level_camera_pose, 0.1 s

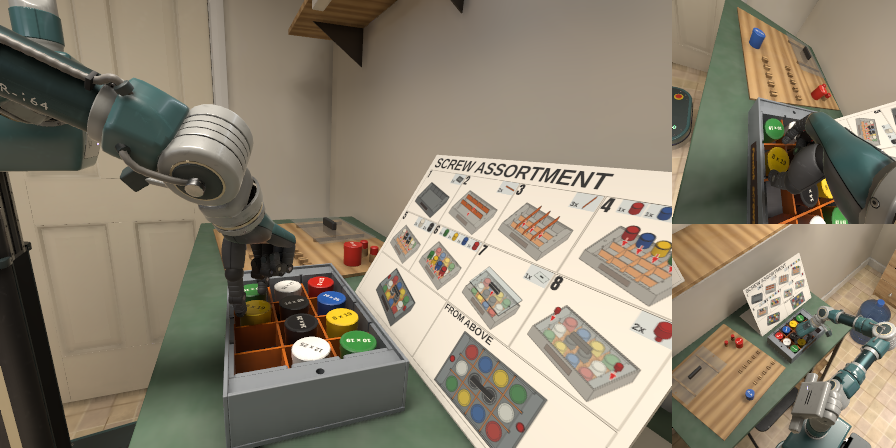R -111 209 411, -2 100 0, 23 0 97, 30, tips 15 16 124, 15 78 126, 7 44 69, -10 41 60, -22 41 55. Base. Camera 1162, 1 25 97, 100 -3 0
R472552353498600500523500597030t500500500i500500500m500500500r500500500l500500500 B500500500

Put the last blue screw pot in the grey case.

R469546360498600500520500598030m500499505r500499505l501499503
